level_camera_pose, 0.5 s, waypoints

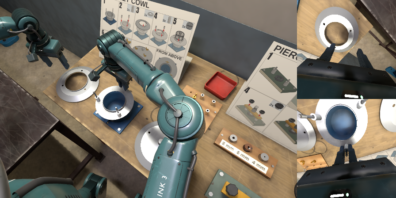R -125 575 386, 0 100 0, -80 0 61, 12. L -405 572 496, 0 100 0, -98 0 21, 68. Base. Camera 690, -5 87 49, 100 5 0
R469644346500600500420500561012 L399643374500600500402500521068 B500500500

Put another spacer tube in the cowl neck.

R469647346500600500420500561023 L398643374500600500402500522068
